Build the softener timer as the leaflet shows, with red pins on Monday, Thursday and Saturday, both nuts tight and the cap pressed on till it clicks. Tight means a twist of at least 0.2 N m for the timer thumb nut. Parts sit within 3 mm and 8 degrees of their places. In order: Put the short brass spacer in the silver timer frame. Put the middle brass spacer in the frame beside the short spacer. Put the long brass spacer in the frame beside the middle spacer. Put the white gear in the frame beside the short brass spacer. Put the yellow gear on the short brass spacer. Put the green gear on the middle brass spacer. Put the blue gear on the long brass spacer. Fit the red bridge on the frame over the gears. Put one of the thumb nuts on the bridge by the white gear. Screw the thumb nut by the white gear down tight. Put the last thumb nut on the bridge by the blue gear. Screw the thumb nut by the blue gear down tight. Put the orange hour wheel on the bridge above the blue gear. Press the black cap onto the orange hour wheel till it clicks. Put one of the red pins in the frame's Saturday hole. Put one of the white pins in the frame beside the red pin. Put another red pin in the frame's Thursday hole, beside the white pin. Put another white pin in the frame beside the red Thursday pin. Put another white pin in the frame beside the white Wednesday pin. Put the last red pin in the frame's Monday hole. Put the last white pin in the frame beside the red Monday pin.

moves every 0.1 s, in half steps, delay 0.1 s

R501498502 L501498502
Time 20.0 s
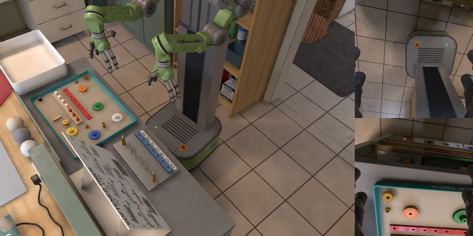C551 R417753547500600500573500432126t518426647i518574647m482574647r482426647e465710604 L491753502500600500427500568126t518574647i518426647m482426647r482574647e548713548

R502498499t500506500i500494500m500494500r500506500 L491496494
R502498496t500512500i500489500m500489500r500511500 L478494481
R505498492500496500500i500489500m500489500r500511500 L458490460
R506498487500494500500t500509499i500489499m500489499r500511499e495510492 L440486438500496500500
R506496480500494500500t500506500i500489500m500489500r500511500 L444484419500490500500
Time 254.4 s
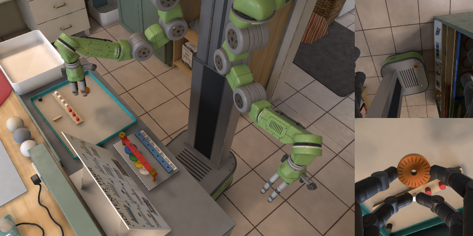C551 R401751494499600501527501404036t518474646i518526647m482510642r482491642e466713526 L601749381500600500414500449126t518574647i518426647m482426647r482574647e573708449

R582470391498456499500
R585474391500454497500
R586476392500454497500
R588480394498454499500
R591486396498456499500
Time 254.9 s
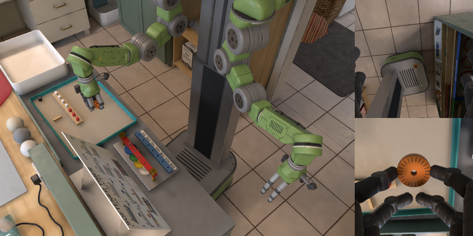C551 R421743466499600502562502422036t518474646i518526647m482510642r482491642e471707518 L601749381500600500414500449126t518574647i518426647m482426647r482574647e573708449

R592490397498458499500
R594496399497460498500
R593504403497464498500
R589514408498470499500
R577528423498476499500
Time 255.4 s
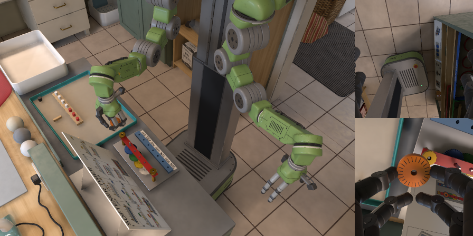C551 R445742439500600501586501448036t518474646i518526647m482510642r482491642e475705504 L601749380500600500414500449126t518574647i518426647m482426647r482574647e573708449

R557542445498482499500
R534546471496488499500
R516540490
R504526501
R499512504
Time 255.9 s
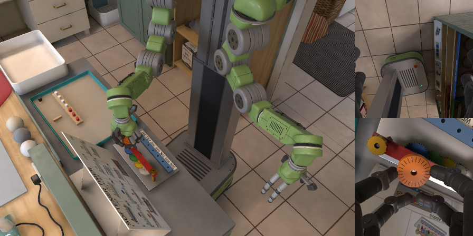C551 R458751426500600501592501461036t518474646i518526647m482510642r482491642e478711497 L601749380500600500414500449126t518574647i518426647m482426647r482574647e573708449

Re501458508
Re502456507
Re502454507
hold
hold
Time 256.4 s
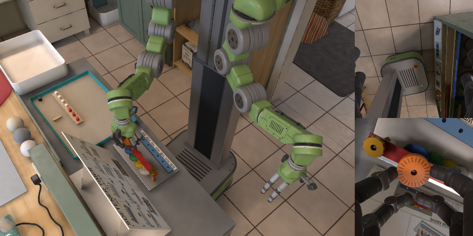C551 R458753426500600500592500461036t518474646i518526647m482510642r482491642e478712497 L601749380500600500414500449126t518574647i518426647m482426647r482574647e573708449

hold
R500500503
R500504503
R500508503
R500510503
R500510503
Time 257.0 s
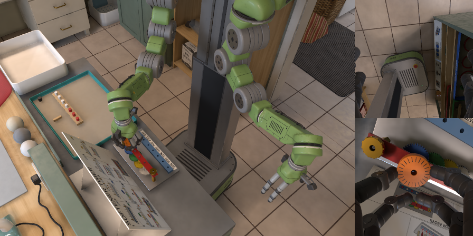C551 R458754426500600500592500461036t518474646i518526647m482510642r482491642e478713497 L601749380500600500414500449126t518574647i518426647m482426647r482574647e573708449

R500510503
R500510503
R499510504
R500510503
R500510503
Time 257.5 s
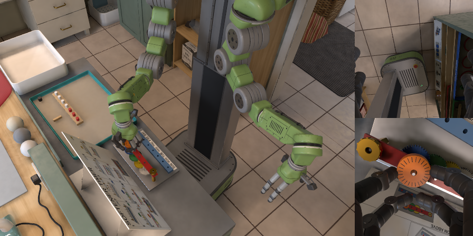C551 R458757426500600500592500461036t518474646i518526647m482510642r482491642e479715498 L601749380500600500414500449126t518574647i518426647m482426647r482574647e573708449

R500508503
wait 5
R498500503
hold
hold
hold
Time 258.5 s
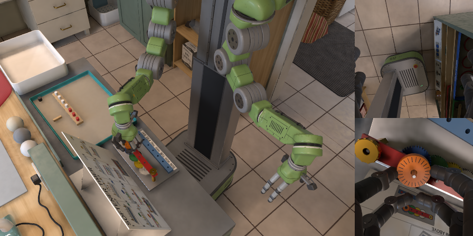C551 R457759426500600500592500461036t518474646i518526646m482510642r482491642e478716498 L601749381500600500414500449126t518574647i518426647m482426647r482574647e573708449

R500498503t500506499i500491498
Rt500499500i500499500
Ri500501500m500501500r500499500
R499496504t500499500i500502500m500502500r500498500
R499490504t500499500i500502500m500503500r500497500
R500482503t500498500i500502500m500504501r500496501
R500480503t500494500i500506500m500515503r500485503
